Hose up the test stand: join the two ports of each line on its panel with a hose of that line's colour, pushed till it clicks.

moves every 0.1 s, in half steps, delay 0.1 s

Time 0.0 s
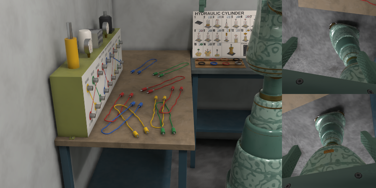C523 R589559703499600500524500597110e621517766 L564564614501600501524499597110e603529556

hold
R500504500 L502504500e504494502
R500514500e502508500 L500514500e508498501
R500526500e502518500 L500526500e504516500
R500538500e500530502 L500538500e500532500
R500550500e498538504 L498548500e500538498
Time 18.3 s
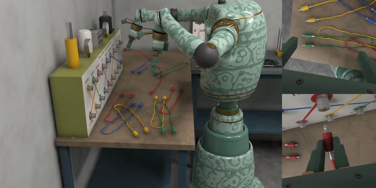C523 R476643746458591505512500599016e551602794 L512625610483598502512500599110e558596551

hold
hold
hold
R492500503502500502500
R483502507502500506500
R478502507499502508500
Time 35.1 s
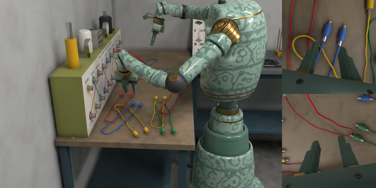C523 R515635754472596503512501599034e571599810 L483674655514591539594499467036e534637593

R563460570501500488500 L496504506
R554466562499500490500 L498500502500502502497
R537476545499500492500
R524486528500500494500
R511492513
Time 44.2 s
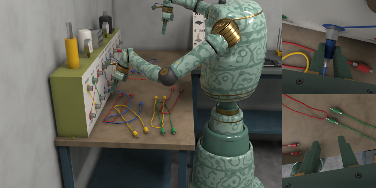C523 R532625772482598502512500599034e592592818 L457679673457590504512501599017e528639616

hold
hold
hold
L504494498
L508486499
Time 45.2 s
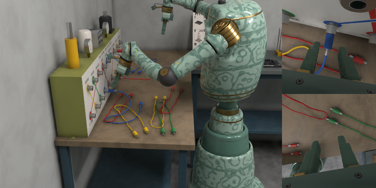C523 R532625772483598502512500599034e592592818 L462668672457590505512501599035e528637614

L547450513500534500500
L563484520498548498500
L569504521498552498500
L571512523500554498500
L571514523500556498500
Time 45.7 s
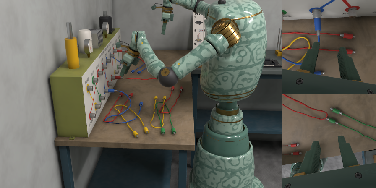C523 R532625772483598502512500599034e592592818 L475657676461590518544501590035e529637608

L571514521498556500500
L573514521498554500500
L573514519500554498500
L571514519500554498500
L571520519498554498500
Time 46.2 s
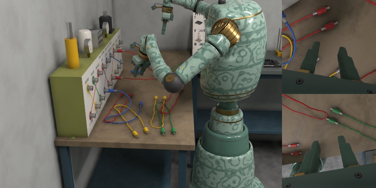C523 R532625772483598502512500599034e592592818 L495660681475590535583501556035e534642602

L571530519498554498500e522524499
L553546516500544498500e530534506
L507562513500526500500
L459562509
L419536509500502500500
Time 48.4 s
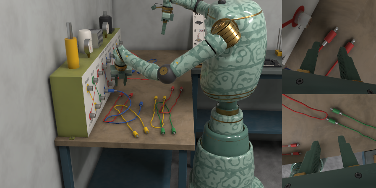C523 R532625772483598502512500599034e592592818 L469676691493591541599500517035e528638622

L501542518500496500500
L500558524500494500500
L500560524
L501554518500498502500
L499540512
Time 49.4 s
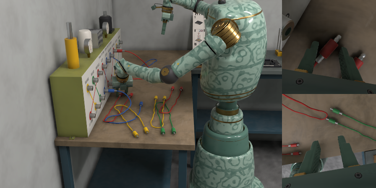C523 R532625772482598502512500599034e592592818 L469695697491591541598500520039e531641631

hold
hold
hold
hold
hold
L504490496
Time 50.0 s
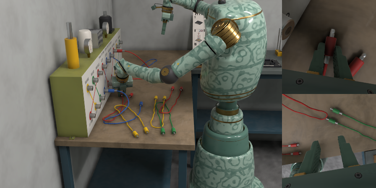C523 R532625772483598502512500599034e592592818 L469695697492591541598500520017e531641631

L511478491
L519460481
L528446474
L532436468
L532430466500498498500
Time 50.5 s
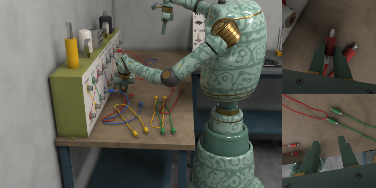C523 R532625772483598502512500599034e592592818 L472687693491591541598501521017e532643623

L530426466500492498500
L526424466500484498500
L516426471502470498500
L506430476502458498500
L497438480502452498500
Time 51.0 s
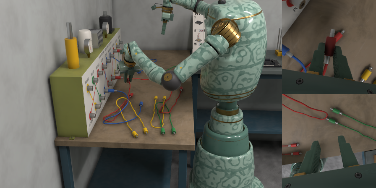C523 R532625772483598502512500599034e593592818 L479668684486591540594500534017e531642611

L495444482500450498500
L495444482500450500500
L497444484502450500500
L495446484502450498500
L495448482500450498500
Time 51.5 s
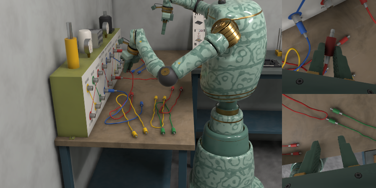C523 R532625772483598502512500599034e592592818 L478652679469591529569500573017e527634607

L497446482500450500500
L495448482500450500500
L487458481502450498500
L479474485502454498500e483464513
L466506492500470500500
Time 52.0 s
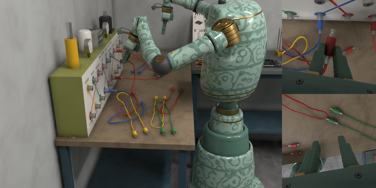C523 R532625772482598502512500599034e592592818 L475638674459591512527500596017e520621607

L460530499500484500500
L468532502
L480522501
L492512499
hold
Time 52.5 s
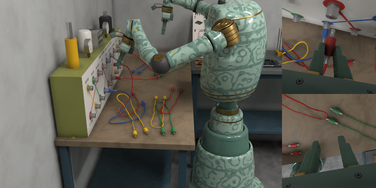C523 R532625772483598502512500599034e592592818 L467643673459591505512500599017e520622611

hold
hold
L494502498500500498500
L486504493
L482504493498500498500
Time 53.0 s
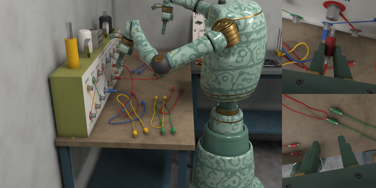C523 R532625772482598502512500599034e592592818 L466644673459591505512500599017e520623612

L482504495498500498500
L482502499500500498500
L484498501
L486498501
L488498501
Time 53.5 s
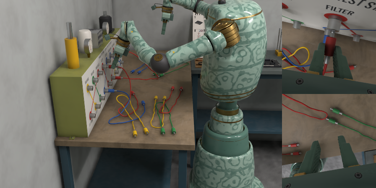C523 R532625772482598502512500599034e592592818 L461645672461592505512500599017e520622614

hold
hold
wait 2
L494500502
L488500501
L482500503
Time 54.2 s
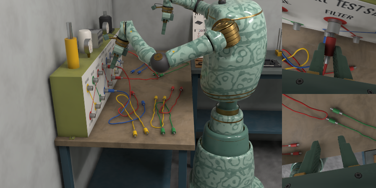C523 R532625772482598502512500599034e592592818 L460645672461592505512500599017e519621615

L478500503
L476500502
L478500503
hold
hold
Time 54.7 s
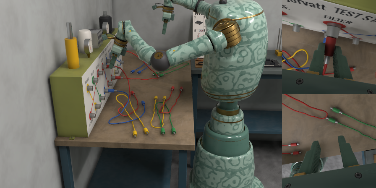C523 R533625772482598502512500599034e592592818 L458645673462593505512500599017e519620616

L484500501
L490500501
L496500502
L502500500
hold
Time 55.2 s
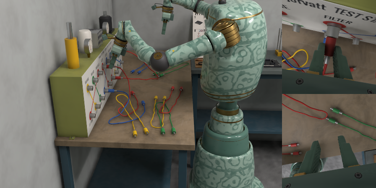C523 R532625772482598502512500599034e592592818 L458645673462592505512500599017e519621616

L502498502
hold
hold
L502498502500500500517
hold
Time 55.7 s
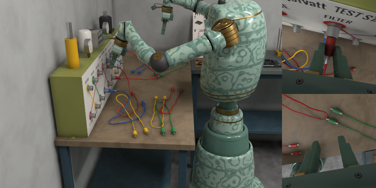C523 R532625772483598502512500599034e592592818 L458645673461592505512500599017e519621615

hold
L502500498
L502498498
L506490498
L510476499
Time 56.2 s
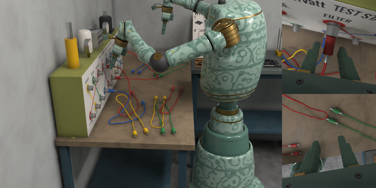C523 R532625772483598502512500599034e592592818 L459645673461592505512500599034e519621615

L518456497
L524436496
L524420498
L520416503500506500500e488450501
L521448515500524500500e496480506
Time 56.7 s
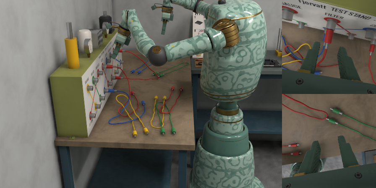C523 R532625772483598502512500599034e592592818 L464629672461592505513500599034e517613613

L528490530500540500500e502514504
L532522536500548500500e508540507
L532538538500550502500
L534540536500550502500
L536542536500550502500
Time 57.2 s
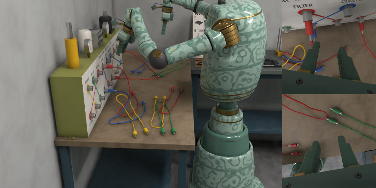C523 R532625772483598502512500599034e592592818 L472630681465591521551500586034e518617615

L534542536500550500500e519550515
L534542534500550500500e521548517
L536544534500550500500e521544515
L536546534500550502500e521542517
L532558532500546502500e527546518
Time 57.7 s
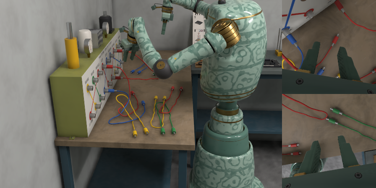C523 R532625772483598502512500599034e592592818 L481642691479591535585500553034e523630618

L526574528500540500500e533550516
L519588517500526500500e537554511
L508594507e542554505
L502588500500502500500e538546503
L502576500
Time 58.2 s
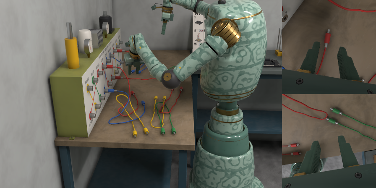C523 R532625772483598502512500599034e592592818 L486665696488591540595500530034e532644622

L500556498
L500532498
L500514498
hold
hold
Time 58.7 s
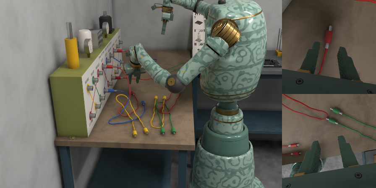C523 R532625772482598502512500599034e592592818 L486676696488591540595500530034e538650622

hold
L497504510
L492512524500500500497
L487524543500498500500
L482534559502498502496
L477540569502496502500
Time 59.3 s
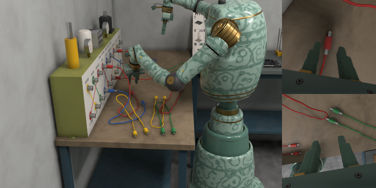C523 R532625772483598502512500599034e592592818 L485679701488591540595499530031e537649627

L477542567
L485544551
L488544533500498502500
L493538518
L500526502
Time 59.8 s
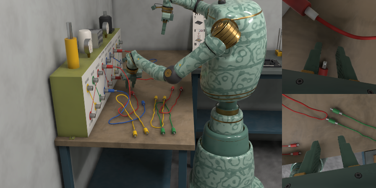C523 R532625772483598502512500599034e592592818 L480691716487591539595499532027e537645641

L512514469
L524504435
L527500430
L522500443
L512502469
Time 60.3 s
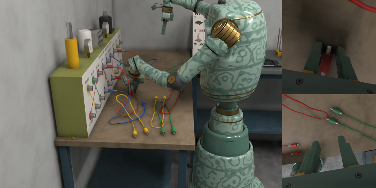C523 R532625772483598502512500599034e592592818 L484695706486591540594500533027e540652631

L503504490
hold
hold
hold
L500500500500500500473
hold
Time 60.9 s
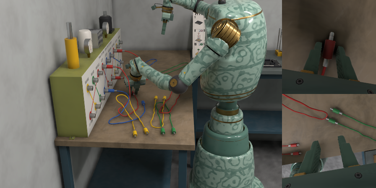C523 R532625772482598502512500599034e592592818 L485695702486591540595500533027e542653627

hold
hold
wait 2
L502490494
L505476488
L507454478
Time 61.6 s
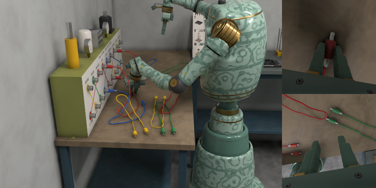C523 R532625772483598502512500599034e592592818 L485695701486591540595500533017e542653627

L512436471
L516424469
L520420467
L532420470
L546422473500500498500
